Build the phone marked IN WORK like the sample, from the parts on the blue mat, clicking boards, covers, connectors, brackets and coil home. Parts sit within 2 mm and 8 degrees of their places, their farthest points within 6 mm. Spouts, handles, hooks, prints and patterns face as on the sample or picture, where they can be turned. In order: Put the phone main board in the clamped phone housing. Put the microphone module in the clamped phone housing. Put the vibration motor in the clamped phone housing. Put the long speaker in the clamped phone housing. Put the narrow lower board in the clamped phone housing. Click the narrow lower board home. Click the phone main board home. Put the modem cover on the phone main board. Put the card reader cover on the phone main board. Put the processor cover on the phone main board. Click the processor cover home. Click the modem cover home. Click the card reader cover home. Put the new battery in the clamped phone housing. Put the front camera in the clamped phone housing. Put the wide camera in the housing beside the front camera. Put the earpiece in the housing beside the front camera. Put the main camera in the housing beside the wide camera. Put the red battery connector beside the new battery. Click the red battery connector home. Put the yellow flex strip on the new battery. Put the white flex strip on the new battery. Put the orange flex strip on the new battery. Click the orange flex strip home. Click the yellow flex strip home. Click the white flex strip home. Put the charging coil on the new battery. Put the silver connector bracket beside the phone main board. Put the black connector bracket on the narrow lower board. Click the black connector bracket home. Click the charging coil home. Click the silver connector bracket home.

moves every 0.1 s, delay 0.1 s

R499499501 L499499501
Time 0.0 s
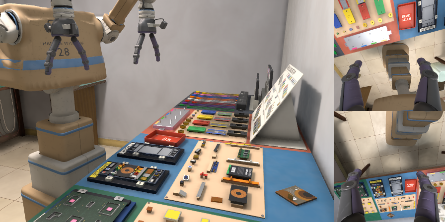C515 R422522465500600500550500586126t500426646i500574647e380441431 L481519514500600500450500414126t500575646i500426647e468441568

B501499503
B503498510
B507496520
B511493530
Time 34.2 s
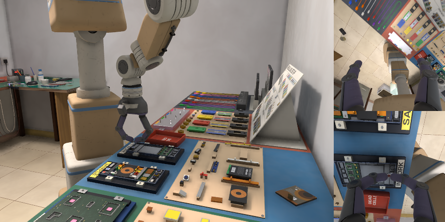C515 R472579446500600499405500531004t500488630i500509631e500480401 L506466573500600500543500410126t500575646i500426647e454390593

R496506500
R498502501
hold
hold
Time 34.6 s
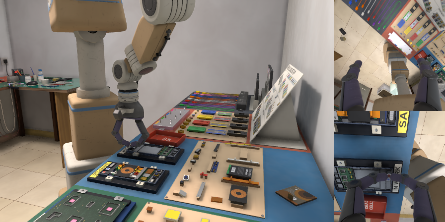C515 R471581446500600500405500531004t500488630i500509631e499481401 L506466573500600500543500410126t500575646i500426647e454390593

hold
R499500500
R499502500
R499503500
R499503500
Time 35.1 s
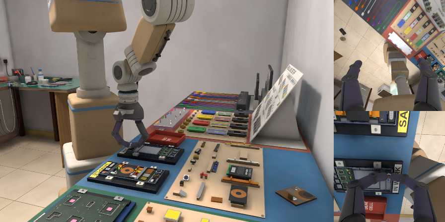C515 R471582446500600500405500531004t500488630i500509631e499481401 L506466573500600500543500410126t500575646i500426647e454390593

R498503500
R498503501
hold
R499499500
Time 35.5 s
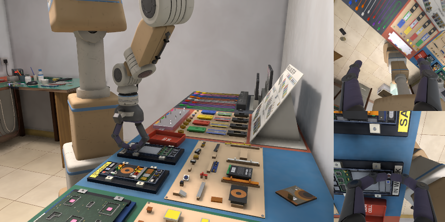C515 R471584446500600500405500531004t500488630i500509630e499482402 L506466573500600500543500410126t500575646i500426647e454390593

hold
hold
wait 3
Rt500503498i500497499
Rt500502499i500498499
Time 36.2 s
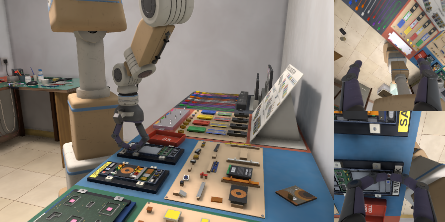C515 R471584446500600500405500531004t500488630i500509630e499482402 L506466573500600500543500410126t500575646i500426647e454390593

Rt500499500i500501500
Rt500497500i500503500
Rt500495500i500505500
Rt500497500
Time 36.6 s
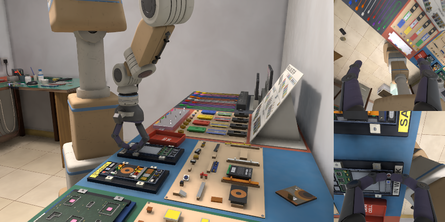C515 R471584445500600500405500531009t500485630i500511630e499482402 L506466573500600500543500410126t500575646i500426647e454390593

hold
Ri500502500
R499498501i500501500
R499493501
R500487501
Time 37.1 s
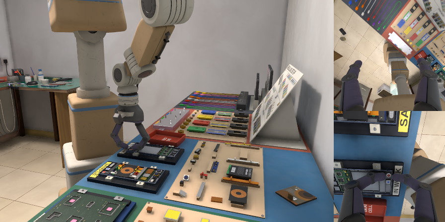C515 R471583446500600500405500531014t500484630i500514630e499482402 L506466573500600500543500410126t500575646i500426647e454390593

R510484500500501500500
R523485499500503500500
R536489500500504500500
R545495500500505500500
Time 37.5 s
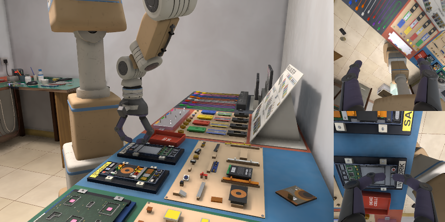C515 R478577446500600500406500533014t500484630i500514630e503476400 L506466573500600500543500410126t500575646i500426647e454390593

R550498499500505500500
R552499500500505500500
R551498500499506500500
R549498500499506499500
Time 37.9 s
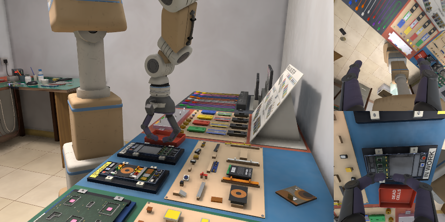C515 R500577446500600501408499540014t500484630i500514630e508472402 L506466573500600500543500410126t500575646i500426647e453390593

R545499501500505499500
R540499501500504500500
R530499500
R521500500499502499500
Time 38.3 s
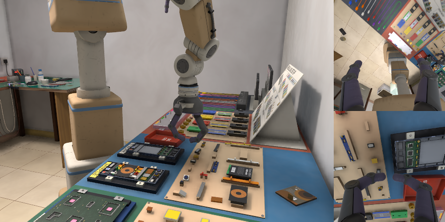C515 R519577446499600500412499547014t500484630i500514630e512471405 L506466573500600500543500410126t500575646i500426647e453390593

R511500501
hold
R499498500500500500500
hold
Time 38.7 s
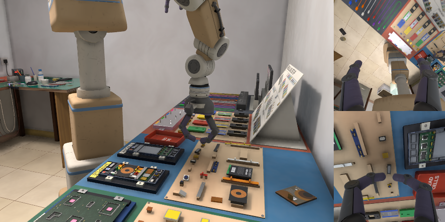C515 R524578446500600500412500548014t500484630i500514630e513471406 L506466573500600500543500410126t500575646i500426647e453390593

hold
R499507500
R499514500e502507508
R499516501
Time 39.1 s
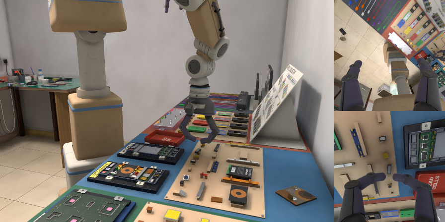C515 R524580446500600500412500548014t500484630i500514630e513472408 L506466573500600500543500410126t500575646i500426647e453390593

R499513501
R498508500
hold
hold
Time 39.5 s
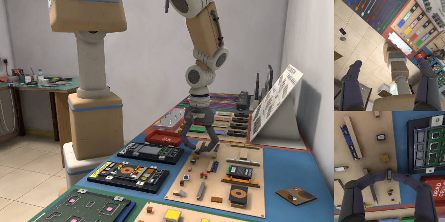C515 R524585446500600500412500548014t500484630i500514630e513475409 L506466573500600500543500410126t500575646i500426647e453390593

hold
Rt500506500i500496501
hold
R499498500i500495500
Rt500504500i500495500
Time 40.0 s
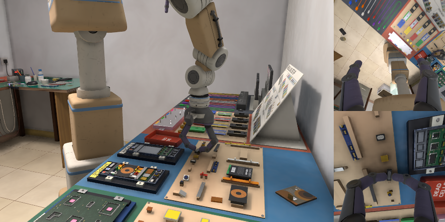C515 R524585446500600500412500548006t500489630i500512631e513474409 L506466573500600500543500410126t500575646i500426647e453390593

Rt500500499i500497498
Rt500501497i500495496
Ri500494496
Rt500503498
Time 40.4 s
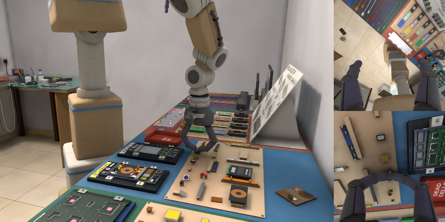C515 R524585446500600500412500548005t500489630i500510630e513474409 L506466573500600500543500410126t500575646i500426647e453390593

Ri500495498
hold
hold
R499491501
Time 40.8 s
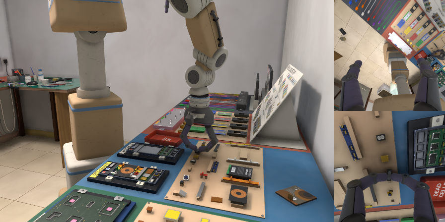C515 R524585446500600500412500548005t500489630i500510631e513474409 L506466573500600500543500410126t500575646i500426647e453390593

R497484501
R485480503500498500500
R472481505500497500500
R460488508500496500500
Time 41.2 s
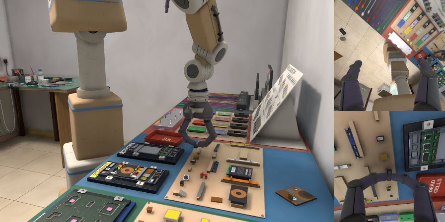C515 R520579447500600500411500546005t500489630i500510631e512471406 L506466573500600500543500410126t500575646i500426647e453390593

R451495510500495500500
R448498511500494500500
R447499512500494500500
R448499511500494500500
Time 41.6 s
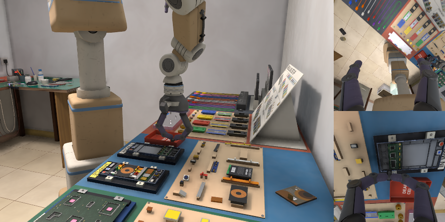C515 R500577451500600500408500539005t500489630i500510631e509476405 L506466573500600500543500410126t500575646i500426647e453390593

R449499511500495500500
R453501509500495501500e492517509
R461504508501496501500e492515509
R476508505
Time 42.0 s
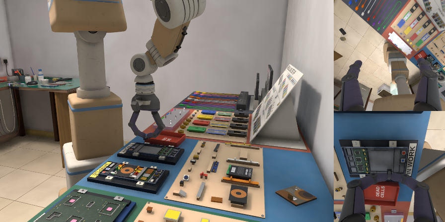C515 R479578454500600500405500532005t500489630i500510631e505483408 L506466573500600500543500410126t500575646i500426647e453390593

R487510503500499500500
R496507501
hold
hold
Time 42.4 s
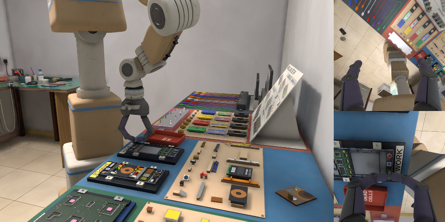C515 R475581455500600500405500531005t500489630i500510631e503485409 L506466573500600500543500410126t500575646i500426647e454390592

hold
R499499500
R499501500
R499502500
R499503500
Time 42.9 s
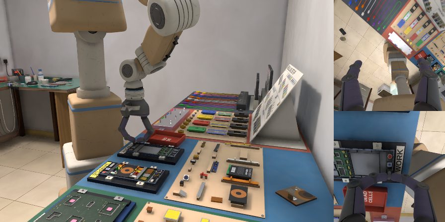C515 R475582455500600500405500531005t500489630i500510631e503486409 L506466573500600500543500410126t500575646i500426647e453390592

R499503500
R499504500
hold
R499500501
